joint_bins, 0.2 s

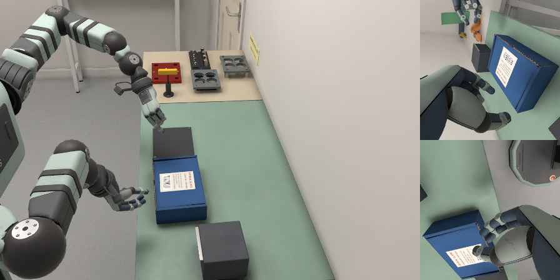R joints 97 29 88 129 66 22 159, 443 4 138, 77 54 -33, -38 -3 -93, 15, tips 13 25 105, 20 53 105, 6 53 105, -8 34 55. L joints 157 78 23 122 36 -13 -133, 460 282 161, 50 8 -86, -17 99 0, 22, tips 13 -15 104, 13 -64 105, 6 -36 62, -8 -34 55. Torso joints 799. Base. Camera 603 -710 878, 1 79 -61, 100 2 3

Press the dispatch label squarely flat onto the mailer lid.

done
